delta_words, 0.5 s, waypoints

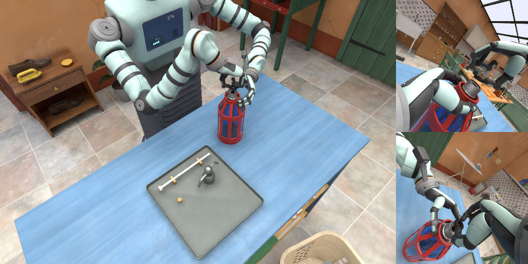R 89 560 637, 5 100 0, 99 -5 -13, 10, tips 14 23 91, 15 53 92, 6 37 54. L 91 602 642, -84 9 -54, -54 0 84, 50, tips 13 -10 105, 18 -71 105, 4 -75 105. Base. Camera 812, -4 78 63, 100 6 0

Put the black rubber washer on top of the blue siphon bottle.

R left 2 down 9 near 4 close 10t500502499i501496498m500500501 L right 0 tipaway 0 close 15t504459486i499529494m499517498 B500500500
